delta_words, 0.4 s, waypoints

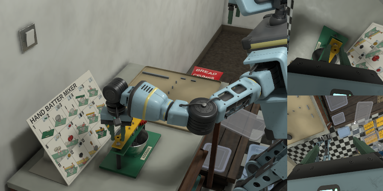R 478 721 1909, 0 100 0, 52 0 86, 110. L -92 898 1127, 1 100 1, -99 1 12, 27. Base. Camera 1067, 0 53 85, 100 -1 0

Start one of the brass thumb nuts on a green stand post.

R right 0 L left 2 down 1 near 2 close 9
